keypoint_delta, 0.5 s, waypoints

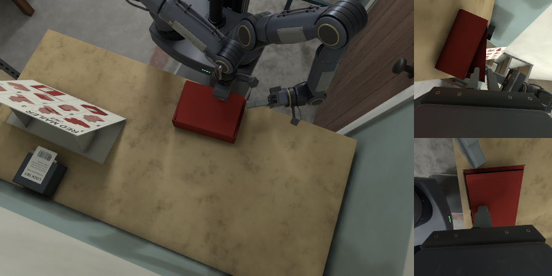R 59 916 394, -2 100 -9, -27 -9 -96, 0. L 157 937 369, -98 15 -14, -10 -95 -29, 17. Base. Camera 1049, 1 97 26, 100 -1 0

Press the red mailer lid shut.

R502528507499500500499500500 L558485506500503501501503503 B500500500
